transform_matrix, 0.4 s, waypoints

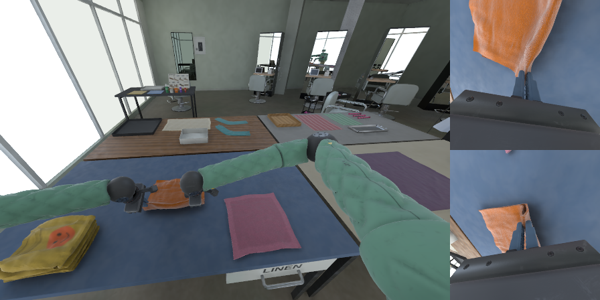R 640 64 876, 40 0 -92, -92 1 -40, 6. L 641 308 875, 40 -1 -92, -92 1 -40, 4. Base. Head -7 33. Camera 152 -7 1473, 83 -10 -55, -12 -99 0
right matrix: -0.006 -0.917 0.399 0.640 -1.000 0.007 0.002 0.064 -0.004 -0.399 -0.917 0.876; gripper: 0.006
left matrix: -0.008 -0.917 0.400 0.641 -1.000 0.006 -0.006 0.308 0.003 -0.400 -0.917 0.875; gripper: 0.004
base: 0.000 0.000 0.000
head: -0.122 0.576

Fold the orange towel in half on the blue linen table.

right matrix: -0.004 -0.910 0.414 0.603 -1.000 0.004 0.000 0.065 -0.002 -0.414 -0.910 0.845; gripper: 0.007
left matrix: -0.007 -0.909 0.418 0.605 -1.000 0.004 -0.008 0.309 0.006 -0.418 -0.909 0.845; gripper: 0.000
